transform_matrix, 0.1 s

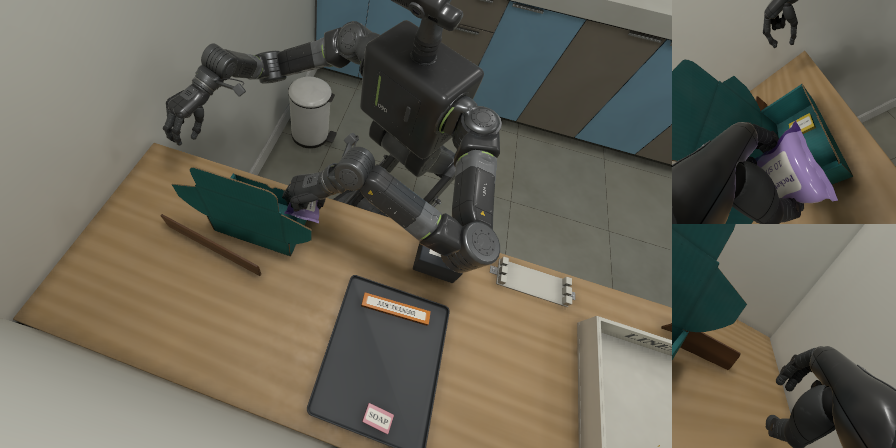R 584 -320 1015, 42 7 -91, 89 15 42, 38, tips 15 20 124, 24 73 125, 6 74 125, -10 40 66, -22 39 60. L 460 52 1005, 1 -2 -100, -62 78 -2, 42, tips 15 -15 124, 23 -72 125, 6 -72 126, -10 -40 65, -21 -39 58. Base. Camera 764 433 1772, -37 -32 -87, -74 67 7
right matrix: -0.168 0.893 0.418 0.584 0.986 0.151 0.073 -0.320 0.002 0.425 -0.905 1.015; gripper: 0.038; thumb: 0.015 0.020 0.124; index: 0.024 0.073 0.125; middle: 0.006 0.074 0.125; ring: -0.010 0.040 0.066; little: -0.022 0.039 0.060
left matrix: -0.784 -0.621 0.010 0.460 -0.621 0.784 -0.020 0.052 0.004 -0.022 -1.000 1.005; gripper: 0.042; thumb: 0.015 -0.015 0.124; index: 0.023 -0.072 0.125; middle: 0.006 -0.072 0.126; ring: -0.010 -0.040 0.065; little: -0.021 -0.039 0.058
base: 0.000 0.000 0.000

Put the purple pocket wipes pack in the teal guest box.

right matrix: -0.169 0.892 0.419 0.584 0.986 0.152 0.072 -0.321 0.001 0.426 -0.905 1.015; index: 0.024 0.074 0.125; ring: -0.010 0.040 0.067
left matrix: -0.789 -0.614 0.021 0.497 -0.614 0.789 -0.020 0.001 -0.005 -0.029 -1.000 0.993; gripper: 0.037; thumb: 0.015 -0.019 0.124; index: 0.023 -0.070 0.125; middle: 0.006 -0.071 0.126; ring: -0.010 -0.040 0.064
